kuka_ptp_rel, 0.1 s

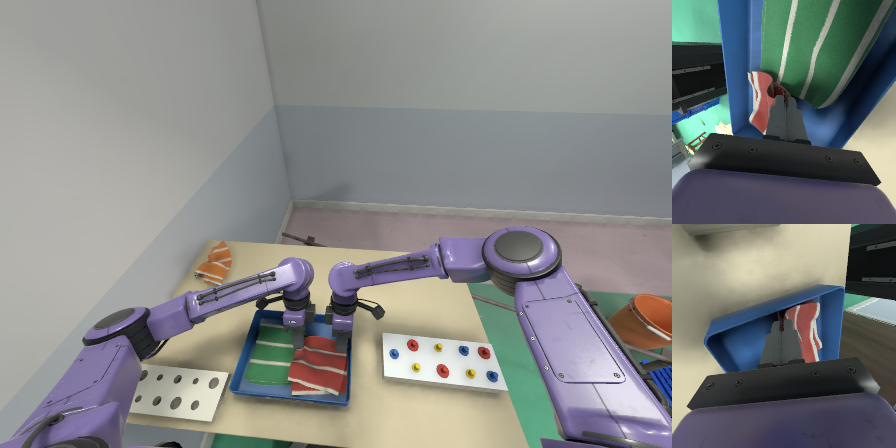R joints 97 10 55 95 -36 -74 -1, 341 0 876, -43 1 -90, -90 4 43, 4. L joints 52 40 105 107 -54 -123 17, 344 117 878, -44 -2 -90, 90 -2 -44, 4. Torso joints 816. Base. Head 3 44. Camera 132 4 1536, 72 4 -70, 5 -100 0

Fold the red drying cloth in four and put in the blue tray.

R: PTP_REL {A1 -0.28, A2 -0.30, A3 -0.50, A4 -0.54, A5 -1.42, A6 0.87, A7 -0.22}
R: GRIP(5.2)
L: PTP_REL {A1 -1.17, A2 -0.19, A3 0.82, A4 -0.34, A5 -2.47, A6 0.86, A7 -1.24}
L: GRIP(2.8)
